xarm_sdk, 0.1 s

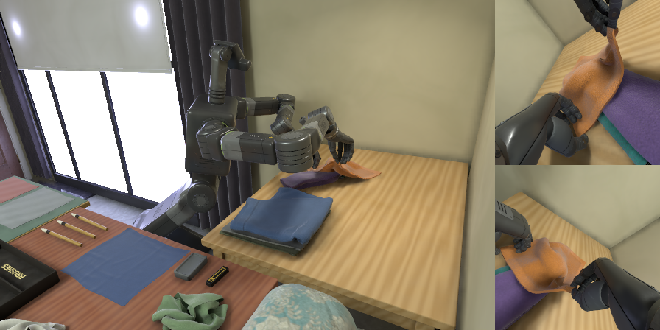R 513 -86 890, 6 -2 -100, 77 64 4, 0, tips 16 46 122, 22 57 127, 4 51 124, -12 48 121, -27 49 109. L 425 75 796, 6 0 -100, -99 -9 -6, 30, tips 15 -24 124, 21 -69 125, 4 -69 125, -12 -69 121, -28 -72 110. Base. Camera 226 -1292 1413, -5 92 -40, 100 2 -7
right.set_servo_cartesian([512.8, -85.6, 889.7, 177.9, 3.2, 129.8])
right.set_gripper_position(0)
right.move_thumb(15.7, 45.9, 122.0)
right.move_index(21.8, 57.3, 126.6)
right.move_middle(3.8, 51.4, 124.2)
right.move_ring(-12.1, 47.6, 121.5)
right.move_little(-27.5, 49.4, 108.9)
left.set_servo_cartesian([425.0, 75.0, 796.0, -176.8, -0.2, -85.1])
left.set_gripper_position(267)
left.move_thumb(15.1, -23.9, 124.2)
left.move_index(20.6, -69.3, 125.3)
left.move_middle(4.3, -68.7, 125.3)
left.move_ring(-12.4, -69.4, 121.4)
left.move_little(-27.5, -71.6, 109.5)
base.move(0.0, 0.0, 0.0)

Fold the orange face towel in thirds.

right.set_servo_cartesian([512.7, -85.6, 889.7, 177.8, 3.2, 129.7])
right.move_thumb(17.7, 58.8, 116.3)
right.move_index(19.6, 42.4, 121.3)
right.move_middle(4.3, 47.7, 122.2)
right.move_ring(-12.1, 47.5, 121.5)
right.move_little(-27.5, 49.3, 108.9)
left.set_servo_cartesian([424.7, 75.3, 792.7, -176.9, -0.1, -85.1])
left.set_gripper_position(260)
left.move_thumb(15.3, -24.1, 124.2)
left.move_index(20.7, -69.8, 125.3)
left.move_middle(4.4, -69.7, 125.7)
left.move_ring(-12.5, -69.4, 121.4)
left.move_little(-27.5, -71.5, 109.5)
base.move(0.1, -0.1, 0.0)
